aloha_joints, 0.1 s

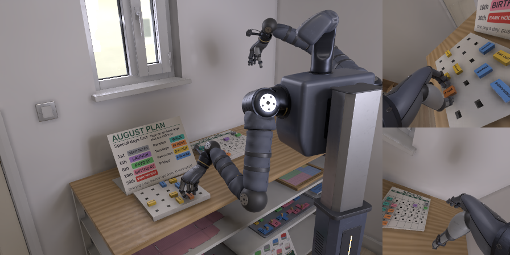R joints 108 18 -72 77 -110 97 -126, 614 -55 516, 0 0 -100, 100 0 0, 96, tips 15 -12 123, 21 106 124, 4 106 125, -13 107 122, -28 104 102. L joints -20 12 16 125 -27 -108 84, 262 454 44, -2 7 -100, 25 -97 -7, 28, tips 15 -25 124, 23 -68 126, 6 -68 125, -10 -40 66, -21 -39 59. Torso joints 765. Base. Camera -792 726 745, 90 -26 -34, -29 -95 -6
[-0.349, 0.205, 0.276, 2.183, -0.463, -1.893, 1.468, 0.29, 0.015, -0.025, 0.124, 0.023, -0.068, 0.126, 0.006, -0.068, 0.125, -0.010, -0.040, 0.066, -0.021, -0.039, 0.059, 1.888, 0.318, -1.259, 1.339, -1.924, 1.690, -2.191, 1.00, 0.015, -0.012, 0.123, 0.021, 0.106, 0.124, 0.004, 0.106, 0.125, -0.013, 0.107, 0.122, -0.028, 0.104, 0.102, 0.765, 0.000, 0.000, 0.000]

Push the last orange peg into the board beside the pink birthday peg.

[-0.352, 0.201, 0.274, 2.172, -0.464, -1.879, 1.475, 0.20, 0.015, -0.029, 0.124, 0.023, -0.062, 0.126, 0.006, -0.063, 0.125, -0.010, -0.040, 0.066, -0.021, -0.039, 0.059, 1.888, 0.317, -1.259, 1.338, -1.924, 1.690, -2.191, 1.00, 0.015, -0.012, 0.123, 0.021, 0.106, 0.124, 0.004, 0.106, 0.125, -0.013, 0.107, 0.122, -0.028, 0.104, 0.102, 0.765, 0.000, 0.000, 0.000]
